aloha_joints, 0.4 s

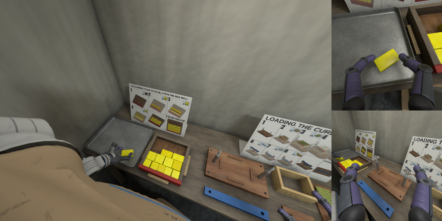R joints -17 31 23 102 -63 21 110, 359 -275 260, 63 77 -14, 77 -63 -1, 126, tips 0 -74 146, 0 74 147. L joints -48 25 6 106 0 -14 119, 234 427 53, 72 7 -69, 10 -100 0, 55, tips 0 37 146, 0 -35 146. Torso joints 678. Base. Head 33 45. Camera 79 44 730, 59 39 -71, 55 -84 0
[-0.832, 0.440, 0.099, 1.855, -0.001, -0.250, 2.079, 0.43, 0.000, 0.037, 0.146, 0.000, -0.035, 0.146, -0.292, 0.534, 0.398, 1.778, -1.100, 0.363, 1.928, 1.00, 0.000, -0.074, 0.146, 0.000, 0.074, 0.147, 0.678, 0.000, 0.000, 0.000, 0.576, 0.784]

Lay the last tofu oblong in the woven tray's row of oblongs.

[-0.837, 0.675, 0.098, 1.743, -0.175, -0.024, 2.114, 0.46, 0.000, 0.038, 0.146, 0.000, -0.037, 0.146, -0.292, 0.534, 0.399, 1.780, -1.099, 0.362, 1.930, 1.00, 0.000, -0.074, 0.146, 0.000, 0.074, 0.147, 0.677, 0.000, 0.000, 0.000, 0.576, 0.784]
